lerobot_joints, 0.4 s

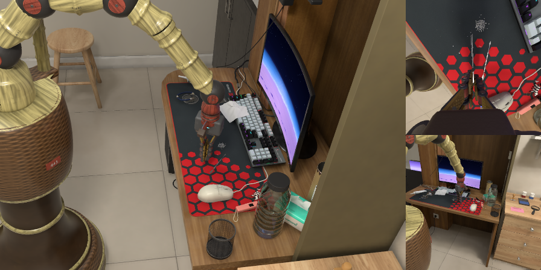R joints -35 39 36 67 0 38 -72, 574 379 61, 0 0 -100, 96 30 0, 1. Torso joints 267. Camera 1196 -675 1193, -40 65 -65, 82 57 7
{"j1.pos": -34.9, "j2.pos": 38.9, "j3.pos": 35.7, "j4.pos": 67.2, "j5.pos": 0.0, "j6.pos": 37.7, "j7.pos": -72.3, "grip.pos": 1, "t1.pos": 267.4}

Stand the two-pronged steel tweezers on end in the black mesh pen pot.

{"j1.pos": -34.5, "j2.pos": 37.2, "j3.pos": 34.0, "j4.pos": 67.0, "j5.pos": -13.5, "j6.pos": 43.4, "j7.pos": -64.5, "grip.pos": 0, "t1.pos": 267.5}
